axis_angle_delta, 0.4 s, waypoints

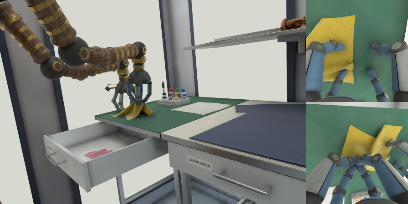R 706 128 879, 0 17 -99, 71 70 12, 6, tips 0 -15 175, 9 -4 173, 0 11 174, -12 0 174. L 725 294 819, 0 2 -100, -57 82 1, 96, tips 0 58 179, 58 0 179, 0 -58 178, -57 0 179. Base. Camera 1 -883 1083, 61 77 -17, 77 -63 -11

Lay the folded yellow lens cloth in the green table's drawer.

right position: 0.0 0.0 0.0; gripper: 0.0; thumb: 0.0 1.5 -0.9; index: -2.0 0.4 -1.4; middle: 0.0 -2.3 -1.5; ring: 2.3 0.1 -1.5
left position: -0.1 -0.1 -0.1; rotation: 0.76 0.61 0.23 0.1; gripper: 9.2; thumb: 0.0 -0.2 0.0; index: -0.2 0.0 0.0; middle: 0.0 0.4 0.0; ring: 0.3 0.0 0.0
base: 0.0 0.0 0.0
